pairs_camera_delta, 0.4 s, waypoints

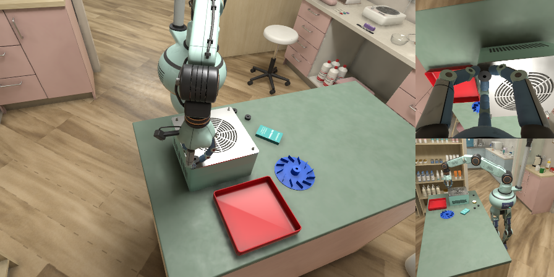R -36 57 690, -8 67 74, 28 -69 66, 19, tips 0 -18 146, 15 8 146, -15 9 146. Base. Camera 1560, 7 -67 -74

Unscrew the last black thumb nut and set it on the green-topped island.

position x=-10 y=-26 z=-7 rotation rx=-0.8 ry=+7.2 rz=+7.9 grip=-15 thumb thumb_x=+0 thumb_y=+11 thumb_z=-5 index index_x=-14 index_y=-7 index_z=-8 middle middle_x=+15 middle_y=-8 middle_z=-8 | base forward=+0 left=+0 turn_left=+0.0
